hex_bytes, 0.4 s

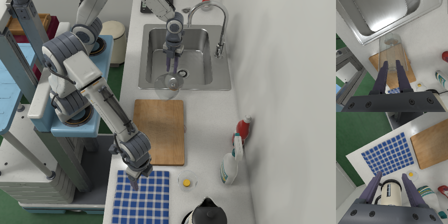R -80 917 350, 0 100 0, 51 0 86, 58. L 28 963 887, -3 99 -10, 93 0 -36, 22. Camera 2110, 1 83 56, 100 -1 0

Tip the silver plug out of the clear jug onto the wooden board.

80080080080080080044F7567F686D81C99F804FFF
